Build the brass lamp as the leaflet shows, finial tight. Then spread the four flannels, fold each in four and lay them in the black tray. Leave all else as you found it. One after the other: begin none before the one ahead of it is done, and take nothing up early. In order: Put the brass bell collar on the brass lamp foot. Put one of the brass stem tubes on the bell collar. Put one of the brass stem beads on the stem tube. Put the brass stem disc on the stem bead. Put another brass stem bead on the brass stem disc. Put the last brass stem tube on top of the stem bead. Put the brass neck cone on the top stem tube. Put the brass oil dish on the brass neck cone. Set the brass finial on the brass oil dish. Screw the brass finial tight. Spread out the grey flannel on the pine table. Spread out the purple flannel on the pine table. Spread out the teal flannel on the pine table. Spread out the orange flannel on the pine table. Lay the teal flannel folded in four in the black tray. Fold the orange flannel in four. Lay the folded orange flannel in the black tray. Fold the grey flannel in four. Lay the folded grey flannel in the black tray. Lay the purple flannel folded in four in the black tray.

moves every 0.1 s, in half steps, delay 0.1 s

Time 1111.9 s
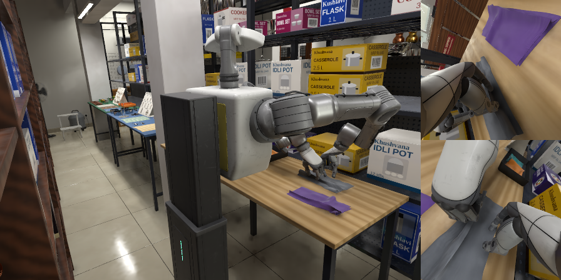C516 R640645555503597478452521585017t515528634i516574636m507547580r489543571e639545475 L619644554521591536447480582017t515473634i516426635m507453580r489457571e545545609

L502506499
R499502496
L499500498
Ri500501500
Ri500502500
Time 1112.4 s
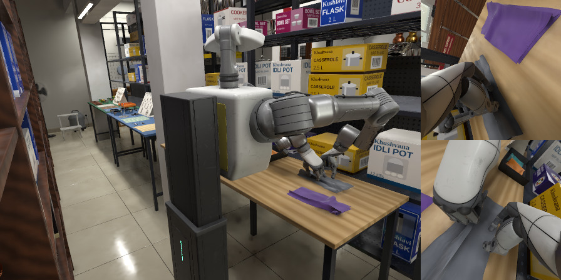C516 R639645556503598478452520585016t515528634i517573635m507547580r489543571e639546475 L619645554521591536447480582017t515473634i516427635m507453580r489457571e545545609

hold
Ri499502500
L497500499
Ri499503501 L495500498
L494500496i499499501
L491500495
L489500494
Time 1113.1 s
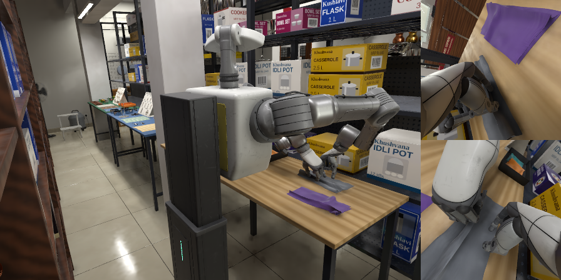C516 R639645556503598478452520585016t515528634i516573635m507547580r489543571e639546475 L619645553521591536447480582017t515473634i516427636m507453580r489457571e544546609

L488500492i500499500
L488502492
L490502491
Ri499504501 L488502492
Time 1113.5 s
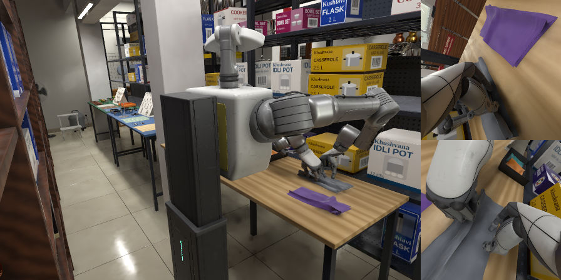C516 R639645556503598478452520585016t515528634i516573635m507547580r489543571e639546475 L617645552522591536447480582017t515473634i516426636m507453580r489457571e544547610

L488502492i501499500
L487502490
Ri499504500 L488502492
L488502492i501500500
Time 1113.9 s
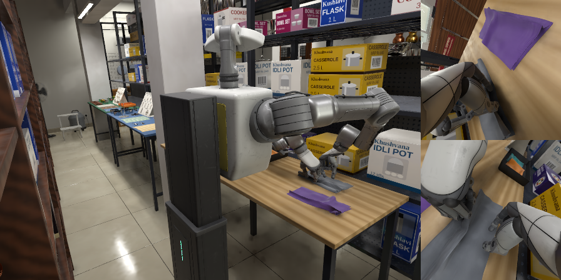C516 R639645555503598478452520585016t515528634i516573636m507547580r489543571e639546475 L615645551522591536447480582017t515473634i516426636m507453580r489457571e543548610

L488502492
L489502494i501501500
L491502495
Ri499504501 L493502494
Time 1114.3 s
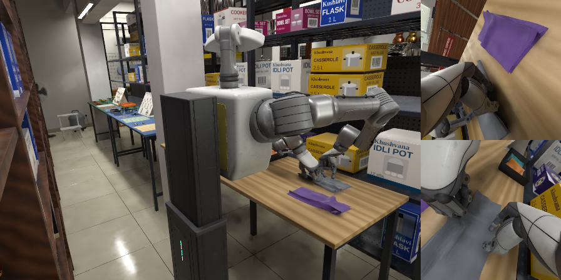C516 R639645556503598478452520585016t515528634i516573635m507547580r489543571e639546475 L613645550522591536447480582017t515473634i516426635m507453580r489457571e542549610

hold
hold
hold
hold
R501496497i499505501 L497496499
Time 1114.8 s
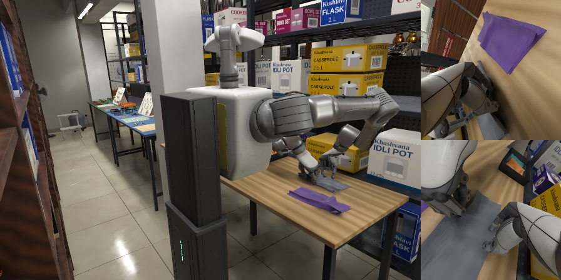C516 R639645556503598478452520585016t515528634i516573635m507547580r489543571e639546475 L612645549522591536447480582017t515473634i516427635m507453580r489457571e542549610

R501490497 L497488497i500499500
R501482497 L496478495
R500476496i500499500 L495472493
R501474491i500497499 L493474488
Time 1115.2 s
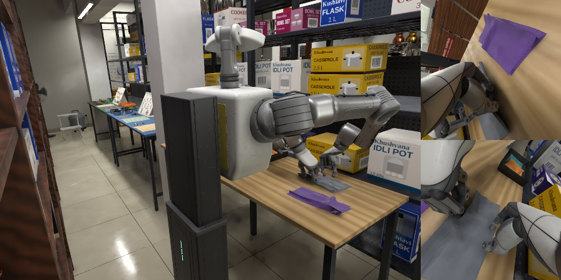C516 R640642555503598478452521585018t515528634i516578636m507547580r489543571e639543474 L612642549521591536447480582017t515473634i517426635m507453580r489457571e542546611

R504474490i500496499 L491476482
R506474489 L487478479
R506476489 L487478479
R507482491i500499500 L492482484
